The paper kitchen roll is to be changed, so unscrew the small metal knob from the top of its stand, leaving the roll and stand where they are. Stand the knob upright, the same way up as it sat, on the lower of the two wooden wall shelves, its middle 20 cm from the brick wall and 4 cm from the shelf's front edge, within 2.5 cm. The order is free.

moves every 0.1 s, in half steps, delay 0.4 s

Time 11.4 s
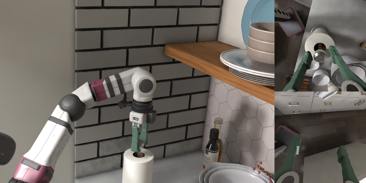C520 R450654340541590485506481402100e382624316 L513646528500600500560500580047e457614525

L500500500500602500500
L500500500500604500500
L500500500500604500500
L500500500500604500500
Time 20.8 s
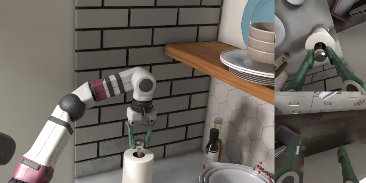C520 R450654340541590485506481402100e381624316 L512646528500600500411500454030e458614525

L502502500500396500500
L502502502500396500500
L502502502500396500500
L502502502500396500500
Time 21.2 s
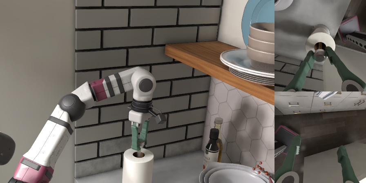C520 R449654340541590485506481402100e381624316 L512646528500600500459500409030e458614525

L502502502500396500500
L502502502500396500500
L502502502500396500500
L501502504500398500500
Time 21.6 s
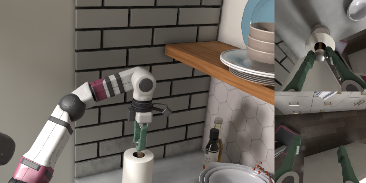C520 R449654339541590485506481402100e381624316 L512646528500600500546500411030e458614525

L501502504500398500500
L501502504500396500500
L500502502500396500500
L500502502500396500500
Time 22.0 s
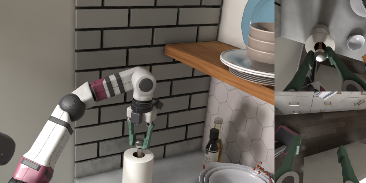C520 R450654340541590485506481402100e381624316 L512645527500600500596500471030e458614525

L500502502500396500500
L498502502500396500500
L498500502500400500500
L498500502500420502500
